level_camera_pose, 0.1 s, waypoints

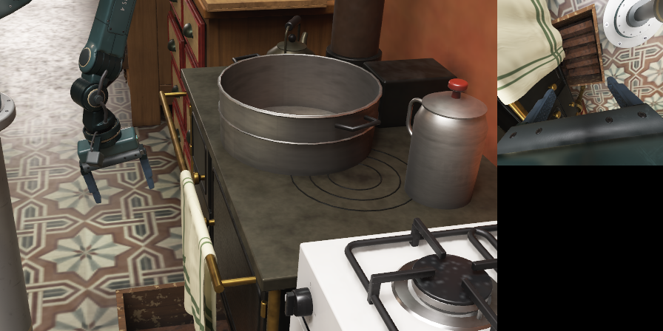R -229 709 1155, 21 97 10, -96 22 -19, 97. Camera 1387, 1 49 87, 100 -3 0
R443677539521597510404522481097

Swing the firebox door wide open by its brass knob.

R441680544526596509424526440094
